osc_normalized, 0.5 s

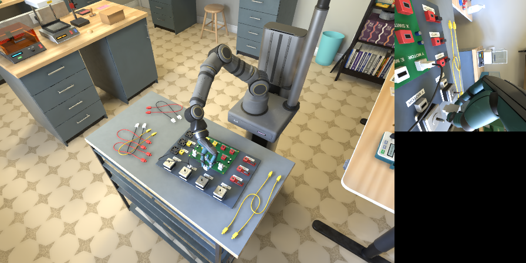R 576 58 957, 57 8 -82, -13 99 1, 6, tips 14 27 105, 13 52 105, 6 38 53. Base. Camera 1006 405 1758, -51 -45 -73, -62 78 -5

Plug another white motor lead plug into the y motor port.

[0.014, 0.011, -0.128, 0.000, -0.016, 0.007, 1.00, -0.006, -0.036, 0.016, -0.007, 0.036, 0.016, 0.000, 0.000, 0.000, 0.000, 0.000, 0.000]
